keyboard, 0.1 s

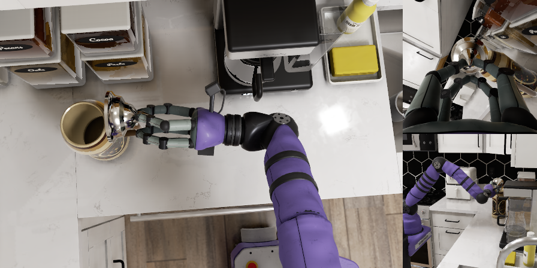R -102 792 121, -100 -5 6, -1 86 51, 12, tips 18 -13 146, 18 14 146, -18 5 146, -18 -5 146. Camera 1062, 1 99 13, 100 -1 0

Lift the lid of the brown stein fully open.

> d2 f2 j1 x12 index 0 1 1
